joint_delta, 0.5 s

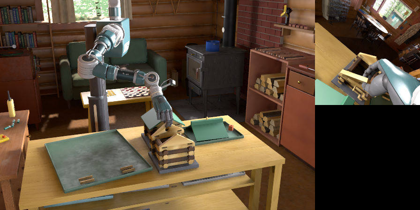R joints -28 73 15 100 34 -62 77, 427 -578 167, 7 0 -100, 53 -85 4, 9, tips 15 34 124, 24 58 125, 6 58 125, -10 41 60, -21 40 55. Torso joints 823. Base. Camera 612 -2088 810, -14 93 -34, 99 14 -2

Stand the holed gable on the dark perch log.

R485495538490542505473491t501514496i498492497m500493497r500502496l500502496 B500500500
